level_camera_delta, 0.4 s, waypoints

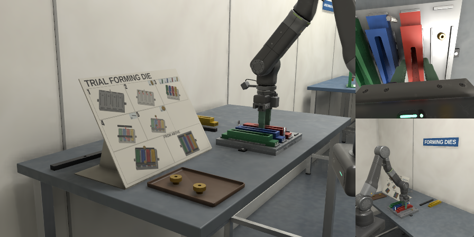R 313 306 1301, -1 100 1, 59 0 80, 36. Base. Camera 358, 0 21 98, 100 0 0

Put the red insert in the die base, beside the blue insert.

R500501500499500499515 B500500500
